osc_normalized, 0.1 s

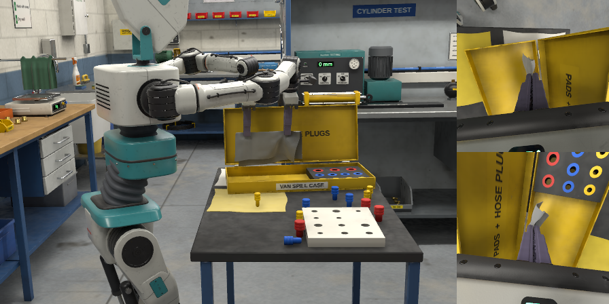R 607 1 192, 12 27 -96, -37 -88 -30, 2. L 470 60 192, 11 27 -96, 37 88 30, 2. Base. Camera -475 -1713 576, 43 88 -22, 90 -44 -3

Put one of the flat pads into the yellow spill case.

[0.019, 0.042, -0.036, 0.016, -0.010, 0.001, 1.00, 0.016, 0.041, -0.040, 0.019, -0.007, -0.002, 1.00, 0.000, 0.000, 0.000]
